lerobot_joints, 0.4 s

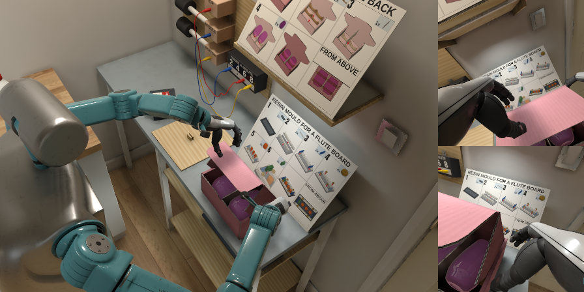R joints 59 52 -52 93 65 -54 46, 592 -244 150, 0 47 -88, 100 -7 -4, 85, tips 15 -3 125, 21 97 126, 4 96 125. L joints 84 5 -61 88 38 -93 78, 569 -57 288, 6 -29 -95, -99 -11 -3, 52, tips 15 -14 125, 21 -80 125, 4 -81 125. Torso joints 306. Base. Camera 75 -705 1204, 39 55 -74, 83 -56 2
{"right_j1.pos": 59.3, "right_j2.pos": 52.0, "right_j3.pos": -51.5, "right_j4.pos": 93.0, "right_j5.pos": 65.5, "right_j6.pos": -54.3, "right_j7.pos": 46.5, "right_grip.pos": 88, "right_thumb_x.pos": 15.0, "right_thumb_y.pos": -3.1, "right_thumb_z.pos": 124.7, "right_index_x.pos": 21.1, "right_index_y.pos": 96.8, "right_index_z.pos": 125.8, "right_middle_x.pos": 3.7, "right_middle_y.pos": 96.3, "right_middle_z.pos": 125.2, "left_j1.pos": 83.7, "left_j2.pos": 4.6, "left_j3.pos": -60.6, "left_j4.pos": 87.9, "left_j5.pos": 37.7, "left_j6.pos": -92.7, "left_j7.pos": 77.8, "left_grip.pos": 54, "left_thumb_x.pos": 15.0, "left_thumb_y.pos": -13.7, "left_thumb_z.pos": 124.6, "left_index_x.pos": 21.0, "left_index_y.pos": -80.0, "left_index_z.pos": 125.3, "left_middle_x.pos": 4.0, "left_middle_y.pos": -80.5, "left_middle_z.pos": 125.3, "t1.pos": 306.1, "forward.pos": 0.0, "left.pos": 0.0, "turn_left.pos": 0.0}

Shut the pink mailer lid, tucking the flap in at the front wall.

{"right_j1.pos": 59.3, "right_j2.pos": 52.1, "right_j3.pos": -51.4, "right_j4.pos": 93.0, "right_j5.pos": 65.6, "right_j6.pos": -54.3, "right_j7.pos": 46.5, "right_grip.pos": 88, "right_thumb_x.pos": 15.1, "right_thumb_y.pos": -3.0, "right_thumb_z.pos": 124.7, "right_index_x.pos": 21.1, "right_index_y.pos": 96.9, "right_index_z.pos": 125.7, "right_middle_x.pos": 3.8, "right_middle_y.pos": 96.5, "right_middle_z.pos": 125.3, "left_j1.pos": 87.4, "left_j2.pos": -1.7, "left_j3.pos": -64.4, "left_j4.pos": 75.4, "left_j5.pos": 41.7, "left_j6.pos": -87.8, "left_j7.pos": 69.5, "left_grip.pos": 54, "left_thumb_x.pos": 15.3, "left_thumb_y.pos": -13.4, "left_thumb_z.pos": 124.5, "left_index_x.pos": 21.0, "left_index_y.pos": -80.1, "left_index_z.pos": 125.3, "left_middle_x.pos": 4.1, "left_middle_y.pos": -80.6, "left_middle_z.pos": 125.3, "t1.pos": 305.6, "forward.pos": 0.0, "left.pos": 0.0, "turn_left.pos": 0.0}
